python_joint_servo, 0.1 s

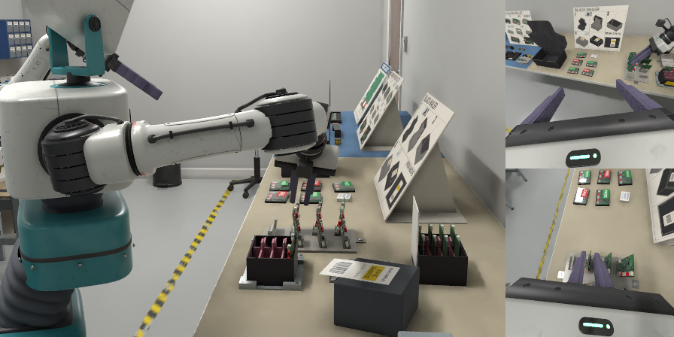R joints 98 17 -101 81 -69 48 -4, 537 92 87, 13 59 -80, 89 -42 -16, 20. L joints 111 122 -41 140 -61 90 24, 264 387 316, 79 -5 -61, -6 -100 0, 128. Torso joints 312. Base. Camera 16 -1184 474, 30 93 -22, 95 -31 -2
right.servo_j([1.718, 0.304, -1.761, 1.422, -1.199, 0.831, -0.078])
right.gripper.move(0.020)
left.servo_j([1.943, 2.122, -0.716, 2.443, -1.061, 1.578, 0.412])
left.gripper.move(0.128)
torso.move(0.312)
base.move(0.000, 0.000, 0.000)

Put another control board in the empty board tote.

right.servo_j([1.717, 0.304, -1.761, 1.420, -1.198, 0.832, -0.081])
right.gripper.move(0.000)
